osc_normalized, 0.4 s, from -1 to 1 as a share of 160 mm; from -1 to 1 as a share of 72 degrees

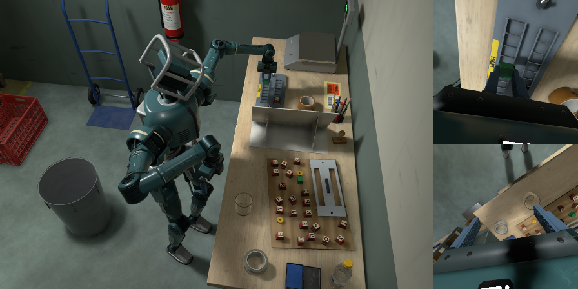R 360 -210 346, 0 0 -100, 0 100 0, 110. L 180 728 93, 0 0 -100, 94 35 0, 25. Base. Camera 823 -923 1560, -34 55 -76, 87 50 -3

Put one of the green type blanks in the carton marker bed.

[0.000, 0.000, 0.000, 0.000, 0.000, 0.000, -1.00, 0.004, -0.002, -0.053, 0.000, 0.000, 0.000, 1.00, 0.000, 0.000, 0.000]
